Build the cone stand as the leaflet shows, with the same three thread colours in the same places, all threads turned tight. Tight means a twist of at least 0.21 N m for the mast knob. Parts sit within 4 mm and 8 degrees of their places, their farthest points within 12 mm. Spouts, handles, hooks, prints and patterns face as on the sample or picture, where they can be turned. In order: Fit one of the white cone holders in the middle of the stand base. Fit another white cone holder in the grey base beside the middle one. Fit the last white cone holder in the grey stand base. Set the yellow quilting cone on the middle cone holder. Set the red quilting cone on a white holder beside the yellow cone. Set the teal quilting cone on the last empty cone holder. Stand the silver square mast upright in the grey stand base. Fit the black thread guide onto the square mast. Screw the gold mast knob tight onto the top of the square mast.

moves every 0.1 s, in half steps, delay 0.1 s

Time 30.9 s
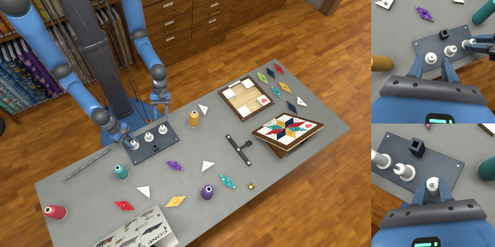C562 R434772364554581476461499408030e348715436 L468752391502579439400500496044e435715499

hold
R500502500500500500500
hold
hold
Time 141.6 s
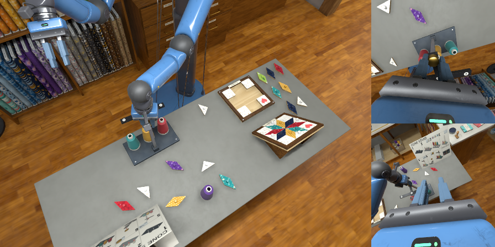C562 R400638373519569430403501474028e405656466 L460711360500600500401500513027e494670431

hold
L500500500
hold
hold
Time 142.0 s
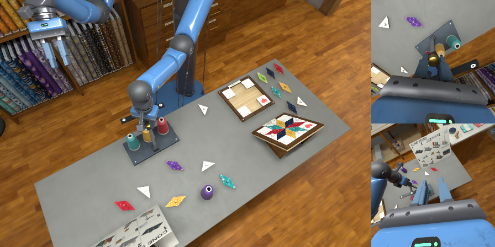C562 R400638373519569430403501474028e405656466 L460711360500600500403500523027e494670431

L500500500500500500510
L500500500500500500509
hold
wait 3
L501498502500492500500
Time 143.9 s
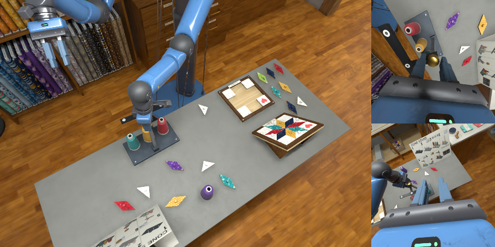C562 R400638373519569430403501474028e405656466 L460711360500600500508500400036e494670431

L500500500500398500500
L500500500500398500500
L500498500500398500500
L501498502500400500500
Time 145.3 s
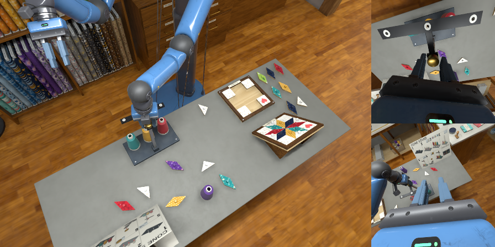C562 R400638373519569430403501474028e405656466 L460711361500600500599500513036e494670431

hold
hold
hold
hold
L500500500500524500500
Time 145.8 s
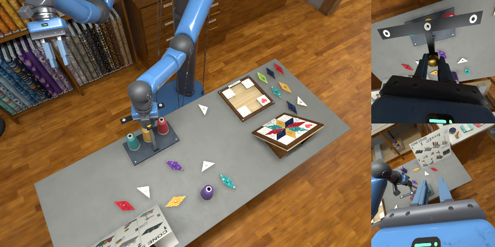C562 R400638373519569430403501474028e405656466 L460711360500600500599500513027e494670431

L500500500500566500500
L500500500500596500500
L500500500500604500500
L500498500500604500500
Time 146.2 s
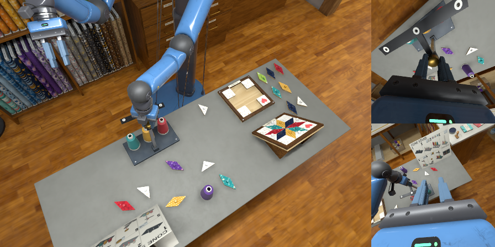C562 R400638373519569430403501474028e405656466 L460711360500600500592500461027e493670431

L500498500500604500500
L500498500501606502500
L501498502501606502500
L501498502500604500500
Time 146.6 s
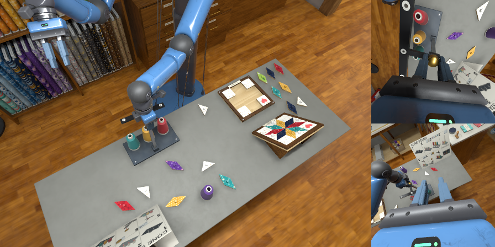C562 R400638373519569430403501474028e405656466 L460711360500600500536500407027e494670431

L501498502500604500500
L501498502500604500500
L501498502500606500500
L499498502500608500500
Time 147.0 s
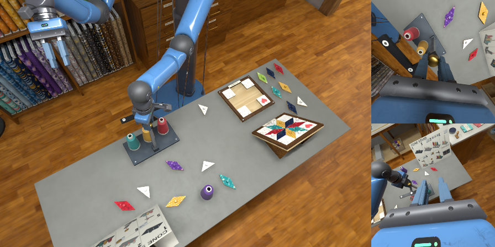C562 R400638373519569430403501474028e405656466 L460711360500600500459500409028e494670431

L501500502500606500500
L500500500500582500500
L500500500500540500500
hold
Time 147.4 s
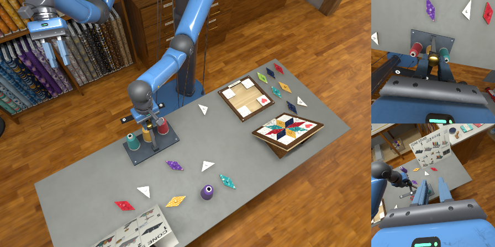C562 R400638373519569430403501474028e405656466 L460711361500600500413500450028e494670431

hold
L500500500500490500500
L499500502500482500500
L499500502500486500500
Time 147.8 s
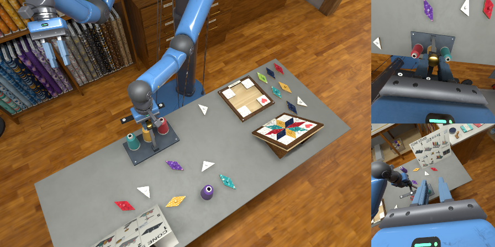C562 R400638373519569430403501474028e405656466 L460711360500600500413500451027e494670431

hold
hold
L500500500501500502523
hold
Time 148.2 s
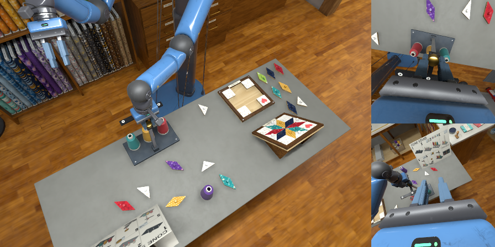C562 R400638373519569430403501474028e405656466 L460711361500600500416500446027e494670431

hold
hold
hold
hold
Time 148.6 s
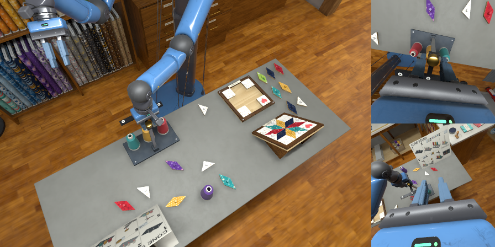C562 R400638373519569430403501474028e405656466 L460711361500600500416500446044e494670431

hold
hold
L502494501
L500476500498498501500
L498464499494498502500
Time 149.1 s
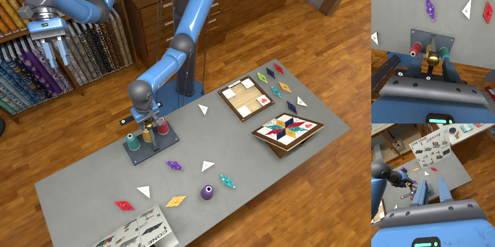C562 R400638373519569430403501474028e405656466 L460710361500600500416500446050e494670431

L497480497485498506500
L498502499475498513500
L504500514469498515500
L515484533467498515500
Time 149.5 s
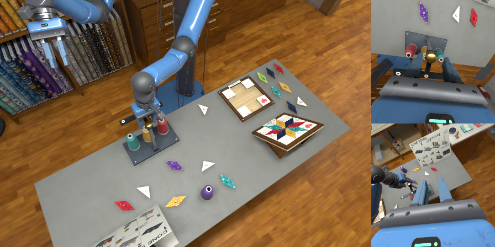C562 R400638373519569430403501474028e405656466 L459707360493599486417486446050e495676434

L524470549467500515500
L528464557469500515500
L527468553470502512500
L522474544472502510500
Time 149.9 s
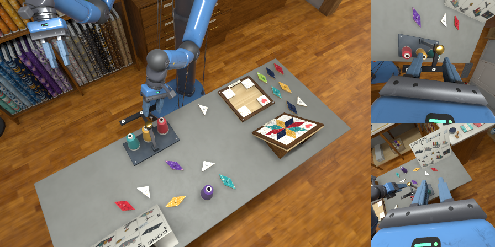C562 R400638373519569430403501474028e405656466 L464700371482591462420463452050e502694449

L515482531477502508500
L510490520483502507500
hold
L502500501
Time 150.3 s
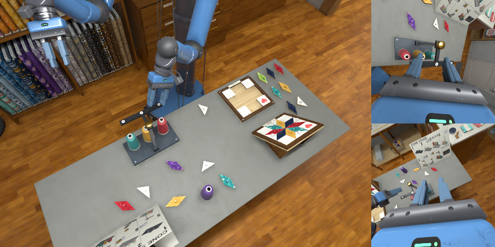C562 R400638373519569430403501474028e405656466 L468697377476582448422451460050e508703460

L500500500
hold
hold
hold
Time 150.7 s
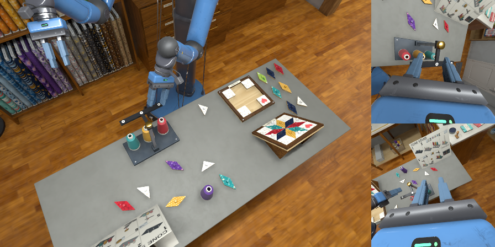C562 R400638373519569430403501474028e405656466 L468697377476582448422452460050e508703460

hold
hold
hold
hold
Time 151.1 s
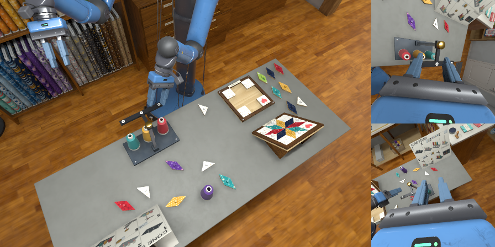C562 R400638373519569430403501474028e405656466 L468697377476582448422452460050e507703460

done
